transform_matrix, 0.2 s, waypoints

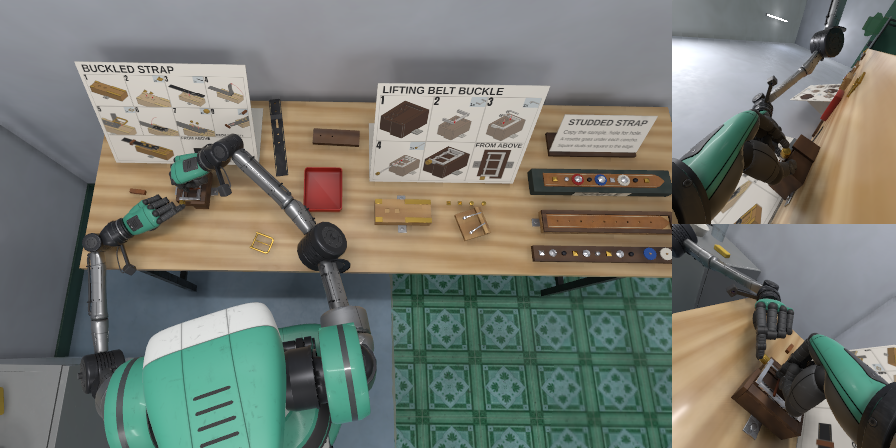R 600 136 66, -1 25 -97, -3 97 25, 0, tips 21 44 80, 17 50 125, 6 43 74, -10 40 66, -22 39 60. L 555 169 49, 49 -72 -49, 12 61 -78, 11, tips 15 -26 124, 17 -60 123, 6 -44 70, -10 -40 65, -21 -39 58. Base. Camera 121 -187 1149, 28 -5 -96, -17 -99 1
right matrix: -1.000 -0.028 -0.006 0.600 -0.029 0.967 0.254 0.136 -0.002 0.254 -0.967 0.066; gripper: 0.000; thumb: 0.021 0.044 0.080; index: 0.017 0.050 0.125; middle: 0.006 0.043 0.074; ring: -0.010 0.040 0.066; little: -0.022 0.039 0.060
left matrix: -0.863 0.118 0.491 0.555 -0.325 0.614 -0.720 0.169 -0.386 -0.781 -0.492 0.049; gripper: 0.011; thumb: 0.015 -0.026 0.124; index: 0.017 -0.060 0.123; middle: 0.006 -0.044 0.070; ring: -0.010 -0.040 0.065; little: -0.021 -0.039 0.058
base: 0.000 0.000 0.000

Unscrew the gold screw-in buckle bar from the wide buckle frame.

right matrix: -1.000 -0.027 -0.008 0.602 -0.028 0.967 0.252 0.136 0.001 0.252 -0.968 0.063; index: 0.016 0.054 0.126; middle: 0.006 0.043 0.075; ring: -0.009 0.040 0.066; little: -0.022 0.038 0.060
left matrix: -0.862 0.111 0.494 0.560 -0.331 0.615 -0.716 0.168 -0.383 -0.781 -0.493 0.049; gripper: 0.019; index: 0.013 -0.076 0.125; middle: 0.006 -0.044 0.071; little: -0.021 -0.039 0.059
base: 0.000 0.000 -0.001
